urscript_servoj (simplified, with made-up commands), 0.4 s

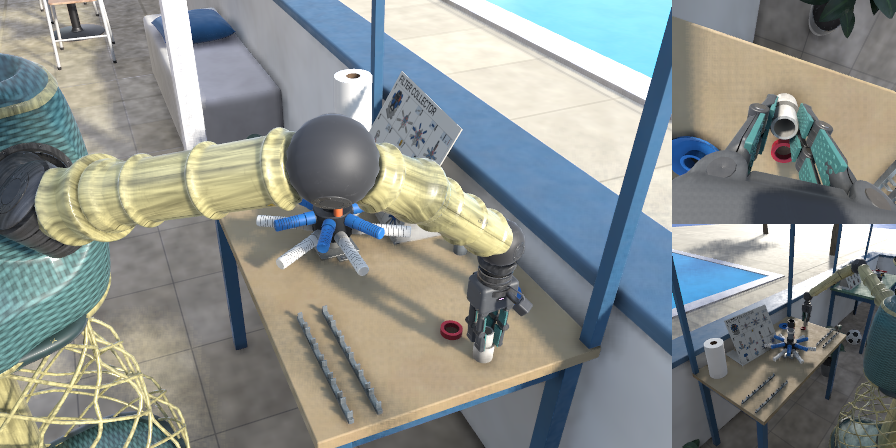R joints 129 53 11 88 -58 -49 -68, 719 -619 860, 0 0 -100, -96 27 0, 28. Torso joints 672. Base. Camera -61 -1192 1775, 48 67 -57, 80 -60 -2
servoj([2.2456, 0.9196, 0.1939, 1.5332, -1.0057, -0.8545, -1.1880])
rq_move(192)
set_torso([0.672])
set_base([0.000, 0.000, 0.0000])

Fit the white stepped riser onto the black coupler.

servoj([2.2820, 0.9177, 0.1812, 1.5473, -1.0030, -0.8715, -1.1839])
rq_move(255)
set_base([0.000, 0.000, -0.0001])
